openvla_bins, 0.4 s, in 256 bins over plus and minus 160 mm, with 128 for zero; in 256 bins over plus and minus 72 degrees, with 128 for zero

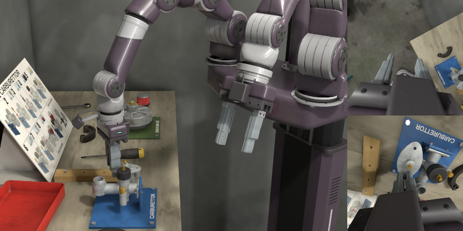R -163 126 1384, 1 92 39, 49 34 -80, 8. L 119 53 991, -26 96 5, -79 -24 56, 49. Base. Camera 1583, 0 -92 -39

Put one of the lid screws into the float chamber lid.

128 131 130 128 128 128 0 128 128 128 128 128 128 133 128 128 128
